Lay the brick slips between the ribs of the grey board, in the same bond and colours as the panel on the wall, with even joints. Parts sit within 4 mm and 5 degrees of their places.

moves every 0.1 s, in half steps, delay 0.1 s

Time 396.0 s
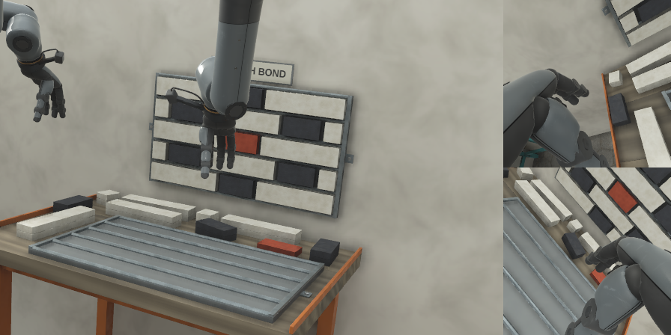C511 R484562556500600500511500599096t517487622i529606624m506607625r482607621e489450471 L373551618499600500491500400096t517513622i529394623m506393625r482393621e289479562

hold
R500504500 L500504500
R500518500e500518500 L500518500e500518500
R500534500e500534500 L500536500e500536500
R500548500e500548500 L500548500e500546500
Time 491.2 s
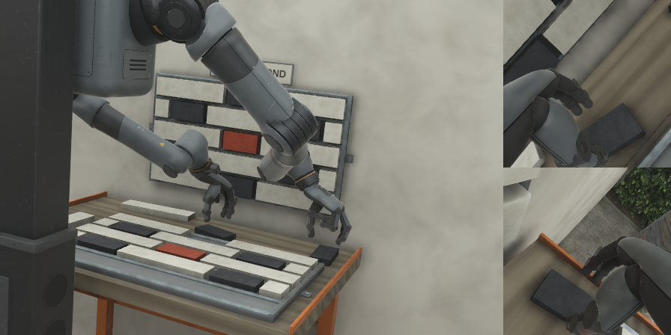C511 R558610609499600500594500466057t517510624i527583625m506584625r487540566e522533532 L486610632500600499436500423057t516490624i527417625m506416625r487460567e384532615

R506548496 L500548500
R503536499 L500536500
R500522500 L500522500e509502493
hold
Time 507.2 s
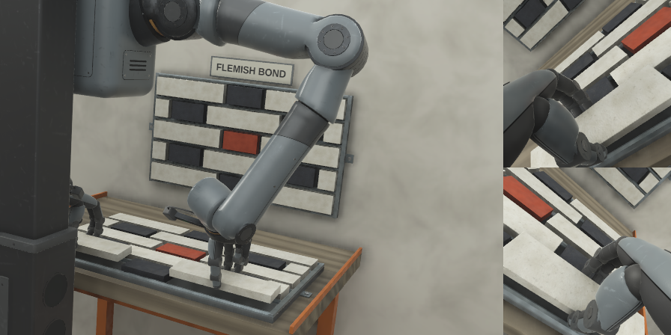C511 R498612528502600509539490592049t517514624i526579625m506579625r486543556e536494496 L415612563503600509461509408049t517486624i526421625m506421625r486457556e320542558

R498510499 L500512500
R498504499
Lt501479497
L500498500
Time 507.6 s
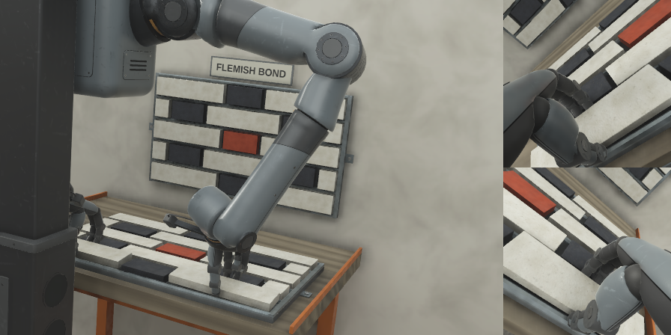C511 R498615528502600510539490592049t517514624i526579625m506579625r486543556e536497496 L415615563503600509461509408049t517486624i526421625m506421625r486457556e321542558

hold
hold
R500502500t502515498i500492499m500492498 L498502499t501484498i500508499m500508498
Rt501505500i500497500m500497500 Lt500495500i500503500m500503500
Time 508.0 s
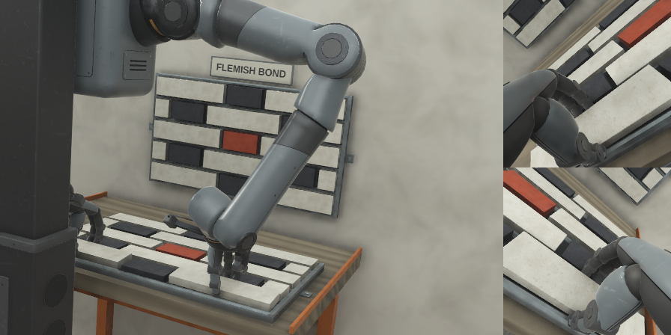C511 R498615528502600509539490592049t517514624i526579625m506579625r486543556e536497497 L415615563503600509461509408049t517486624i526421625m506421625r486457556e321542558

R498494499t500499500i500501500m500501500 L498494499t500501500i500499500m500499500
R498486499i500502500m500502500 L498484499t500501500i500498500m500499500
R500482500t500499500i500502500m500502500 L499472502t500501500i500498500m500498500
R501480498t500496500i500504500m500504500r500499502 L499462508t500503500i500496500m500495500r500501503
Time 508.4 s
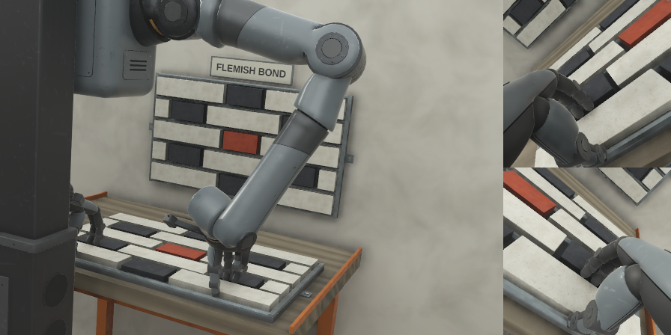C511 R498615529502600510539490592051t517512624i527580625m506580625r486543556e536497496 L415614563503600509461509408051t517488624i527420625m506421625r486457556e321542558

R504472499t500497500r500499505 L506450532m500496500r500501505
R509462499r500498507 L511442557497500501500r500500506e491492526
R519454500496500501500r500498506 L516440580495500502500r500501505e497496539
R530450500493500502500r500499505 L519446596493500502500r500501505e501498543
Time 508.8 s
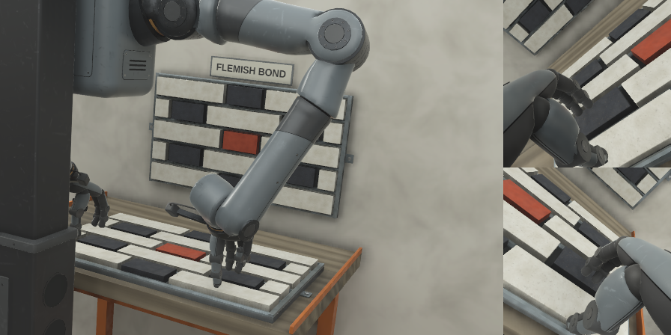C511 R499609528502600509539490592057t517510624i527584625m506584625r487541561e536490496 L416604570503600508461508408057t517490624i527417625m506416625r487458561e319540560

R539452499491500501500r500500504 L520454603493500502500r500501504e506502547
R543458499491500501500 L522460604493500502500t500499500r500501503e513504552
R541470498493500502500 L521472601493502502500e517504553
R539482497493500502500 L519484596495502502500e518502551
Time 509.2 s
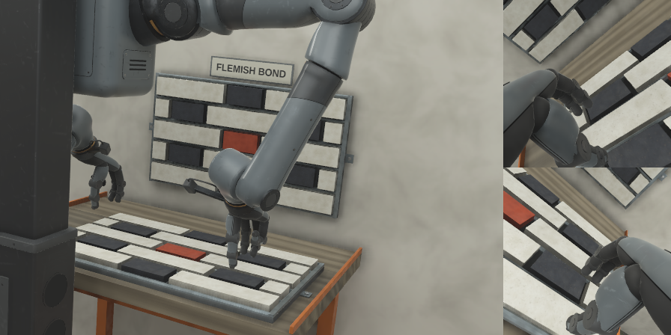C511 R506598528501600503539497592058t517510624i527584625m506584625r487540566e536474495 L420593591501600502461503408058t516491624i527417625m506416625r487459566e320540571

R530494498 L514496573497500501500e515502540
R522502499 L510506548e512500526
L504506525
hold
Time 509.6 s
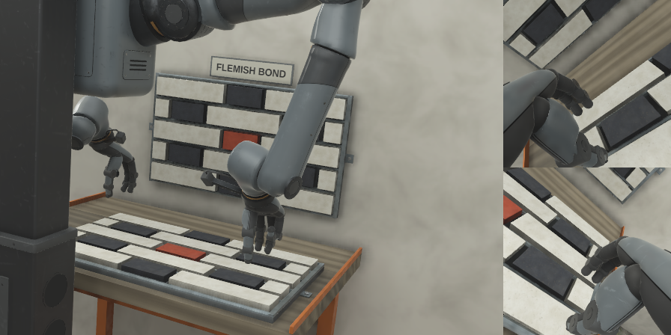C511 R513596527500600500539500592058t517510624i527584625m506584625r487540567e535467495 L424592608500600499460499408057t517490624i527417625m506416625r487460566e323541579

R501500498
hold
R500500500 L500500500
hold
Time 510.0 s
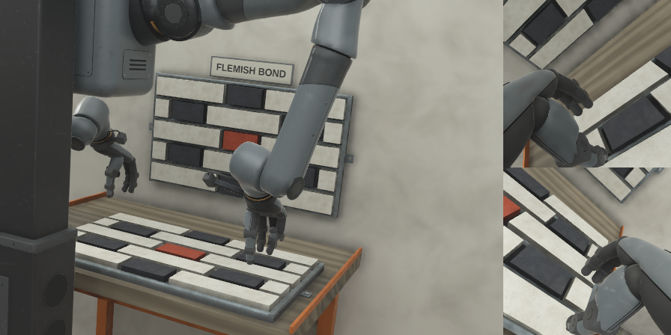C511 R513597527501600500539500592058t517510624i527584625m506584625r487540567e535467495 L424592609500600500460500408057t517490624i527417625m506416625r487460566e323541580

hold
hold
hold
hold
